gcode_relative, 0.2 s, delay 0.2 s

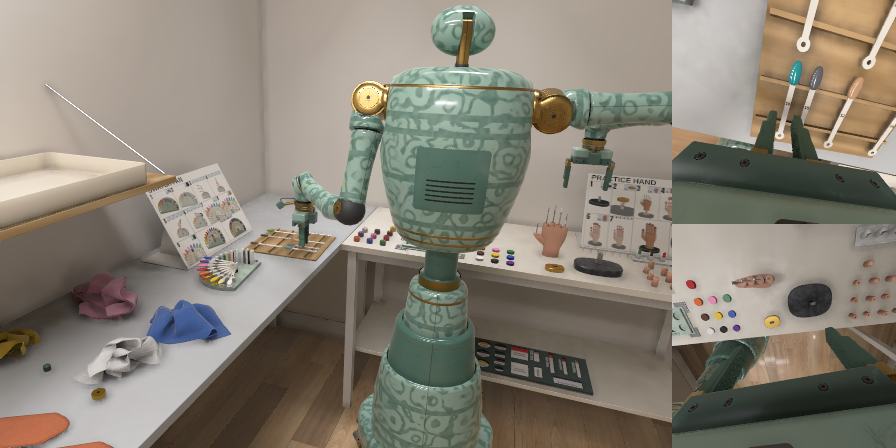R 319 -439 292, 0 0 -100, 0 -100 0, 110. L 157 480 48, 1 2 -100, 100 -6 0, 21. Base. Camera -1342 18 654, 92 21 -32, 23 -97 2

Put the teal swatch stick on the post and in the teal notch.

T2 G91 G1 X0.9 Y0.4 Z-8.8 A-0.1 B0.0 C-0.4 S20.9
